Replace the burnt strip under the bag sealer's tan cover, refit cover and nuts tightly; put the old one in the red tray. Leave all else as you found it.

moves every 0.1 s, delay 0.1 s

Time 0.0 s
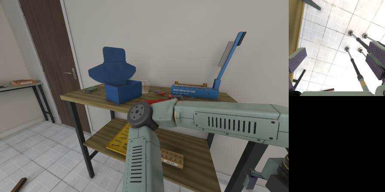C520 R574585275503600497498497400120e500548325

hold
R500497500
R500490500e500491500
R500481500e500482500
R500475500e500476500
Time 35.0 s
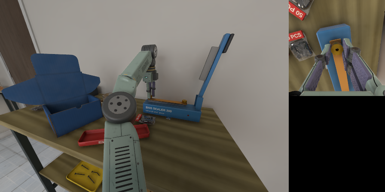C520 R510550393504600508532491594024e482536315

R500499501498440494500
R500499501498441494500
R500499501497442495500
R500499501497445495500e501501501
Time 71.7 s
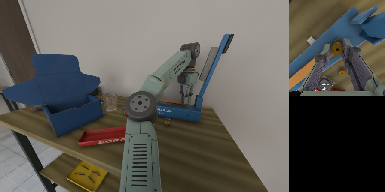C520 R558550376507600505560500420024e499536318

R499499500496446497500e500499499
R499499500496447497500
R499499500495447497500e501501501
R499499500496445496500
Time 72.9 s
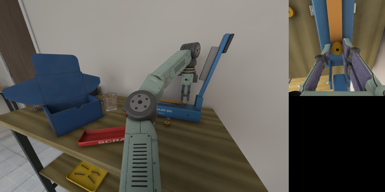C520 R558550376507600505520493598024e498535318

R499499500496450497510e500501501
R498499500497464498500
R499500500
R500500500501513501500
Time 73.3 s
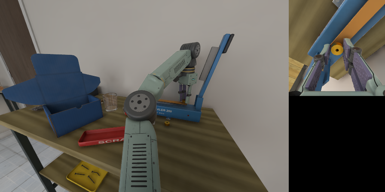C520 R557550376507600505461498592034e498536318

R500500500503538502500
R500500500503551503500
R500500500504554503500
R500500500504554503500
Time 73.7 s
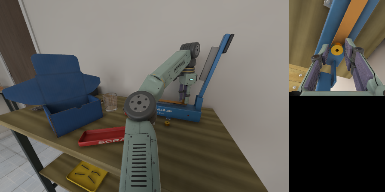C520 R557550376507600505512494599034e499537319

R500500500504554503500e499499499
R500501500503554503500
R500500500504553503500e499498499
R500500500504554502500
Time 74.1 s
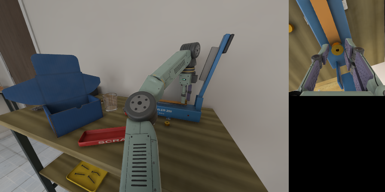C520 R557550376507600505571492570034e499537319

R500500500504554502500e500499499
R499500500504553503500
R500500501504554503500e501499499
R500500500504553503500
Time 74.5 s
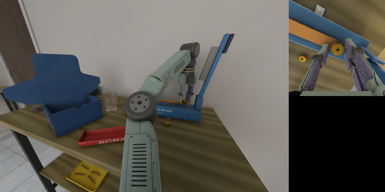C520 R557550376507600505600493501034e499537319

R500500500504553503500
R500500500504554503500e500499500
R500500501503550503482
R500500500502536502500
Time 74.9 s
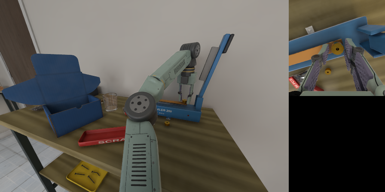C520 R557550376507600505573499431034e499537319

hold
R500500500499487499500
R500500501498462498500
R499500501497449497500
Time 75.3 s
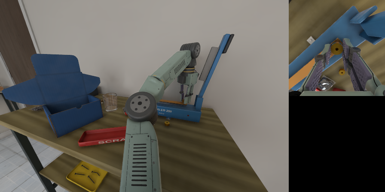C520 R557550376507600505554500416024e499537319

R499499501496445497500
R499499501496445497500e500499499
R499499501496445497500
R499499501496446496500e498501499
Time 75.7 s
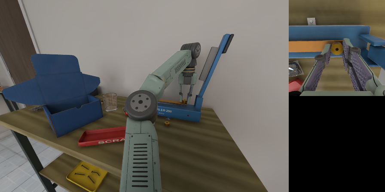C520 R557550376506600505599495484024e499536318

R499499500497446496500
R499499500497446496500e497502501
R498499500497446496500
R498499500496445496500e497502501
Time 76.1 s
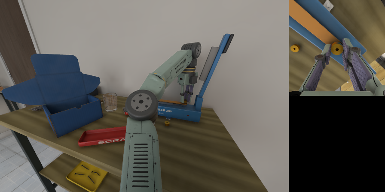C520 R558550376506600505588493548024e499536318

R498499500496446496500
R498499500496446497500e498501500
R498499500496445497500
R498499500496446497500e499501500
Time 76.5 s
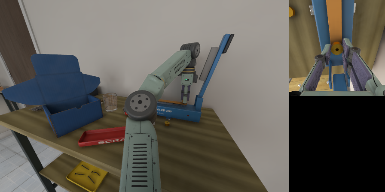C520 R558550376507600505530493595024e499536318

R498499500496448498510
R498499499497463499500
R499500499498478499500
R500500500
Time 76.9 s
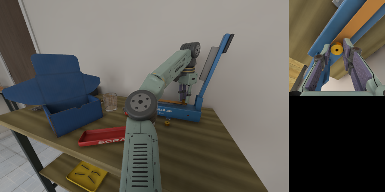C520 R558550376507600505464498593030e499535317

hold
R500500500500500500500
hold
hold
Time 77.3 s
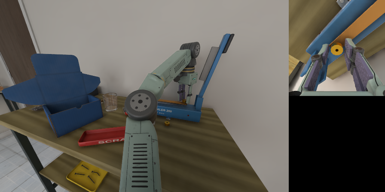C520 R558550376507600505457499590034e499535317

hold
R500500500502521501500e500505504
R500500500503542502500
R500501500504553503500
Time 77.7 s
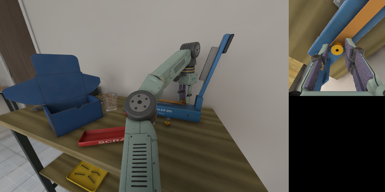C520 R558550376508600505475497597034e498536318

R499500500504553503500
R499500500504553503500e500499499
R500500500504554503500
R500500500504553503500e500498499
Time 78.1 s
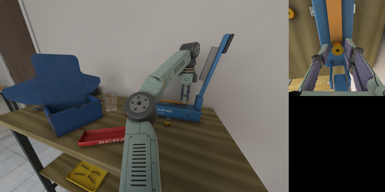C520 R557550376507600505556492582034e499537319

R500500500504553503500
R500500501504553503500e500499500
R500500500504553502500
R500500500504554502500e500498500
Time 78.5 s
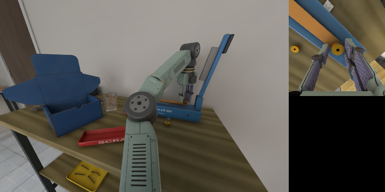C520 R557550376507600505598492520034e498537319

R500501500504553503500
R500500501504554503500
R500500500504553503500e501499500
R500500501504554503500
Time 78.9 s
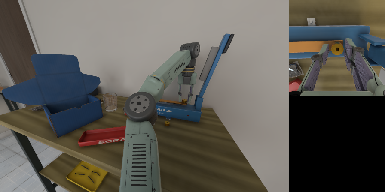C520 R557550376507600505585496448034e499537319

R500500500504551503482
R501500500502536502500e501499499
hold
R500500500499487499500
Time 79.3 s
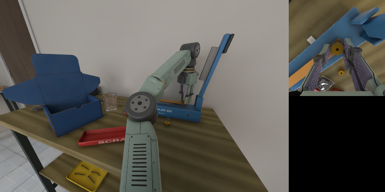C520 R558550376507600505549501413026e499537319

R499499500498462498500
R499499500497448497500
R499499500496446497500e499499499
R499499500496446497500
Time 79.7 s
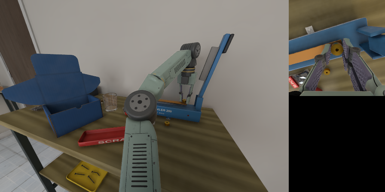C520 R558550376506600506590497457024e498536318

R499499500495445496500e500501501
R499499500496446496500
R499499499496447496500e497502501
R499499499497446496500
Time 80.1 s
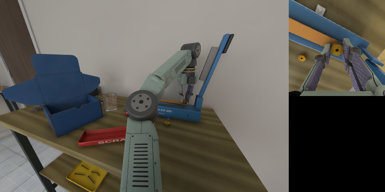C520 R558550376506600505597493522024e499536318

R499499499497446496500e496502500
R499499499496445496500
R499499499496447496500e498501501
R499499499496445496500
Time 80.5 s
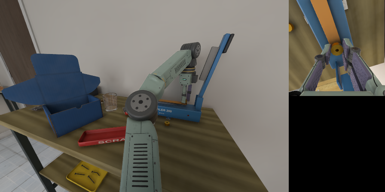C520 R558550376507600505547493588024e499536318

R499499499497446497500e498501500
R499499499496445497500
R499498499496449497500e501501501
R499496499497463497500
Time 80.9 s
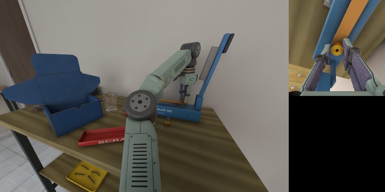C520 R558550376507600505473497596024e498536318

R499495499498480498500
R500494499499492499500
hold
hold
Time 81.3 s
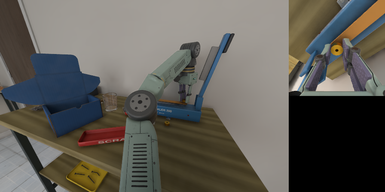C520 R558550376507600505456499590024e499536318

R499497499500500500510
R499499499500504500500
R499500499502521501500
R500502501503540502500
